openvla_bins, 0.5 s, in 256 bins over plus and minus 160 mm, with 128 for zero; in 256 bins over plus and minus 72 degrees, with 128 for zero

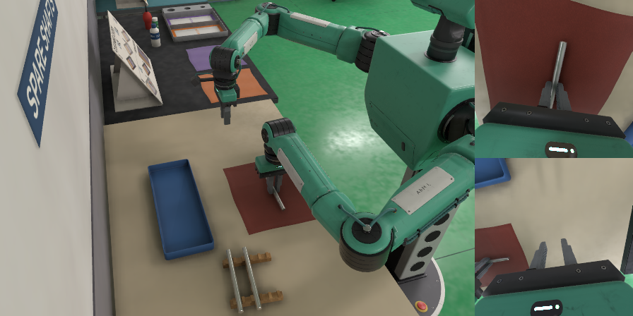R -39 -134 1301, 0 76 65, -27 -62 73, 30. L 109 92 1183, 0 77 64, -96 18 -22, 11. Base. Camera 847, 0 -76 -65

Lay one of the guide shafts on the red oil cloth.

128 128 128 128 128 128 70 128 128 128 128 128 128 61 128 128 128
